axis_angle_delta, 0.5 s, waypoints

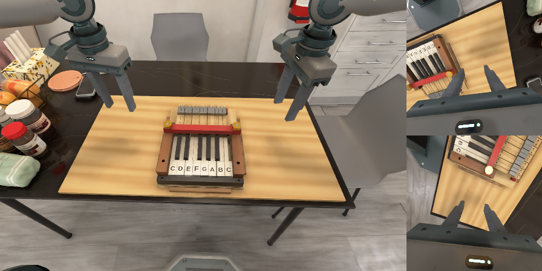R 537 -209 190, 0 0 -100, 97 24 0, 60. L 535 252 190, 0 -1 -100, 19 98 0, 60. Base. Head 2 51. Camera 130 3 564, 62 2 -78, 4 -100 0

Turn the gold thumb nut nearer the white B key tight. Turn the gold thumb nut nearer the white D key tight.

right position: 0.0 -0.9 0.3; rotation: -0.95 0.31 -0.03 0.3
left position: -0.1 0.9 0.3; rotation: 0.90 0.41 0.12 0.3
base: 0.0 0.0 0.0
